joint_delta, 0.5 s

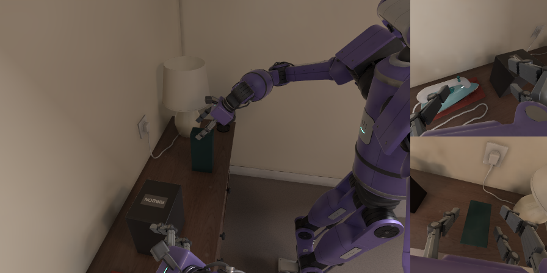R joints 57 52 -49 114 -148 81 66, 610 -127 236, 64 0 -77, 1 -100 0, 89. L joints 19 62 8 86 -91 51 -20, 628 468 280, 77 -34 -54, -28 -94 20, 128. Torso joints 535. Camera 441 689 832, 15 -78 -61, -98 -18 -1

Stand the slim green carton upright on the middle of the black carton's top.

R449471468455428438508500 L500500500500500500500501
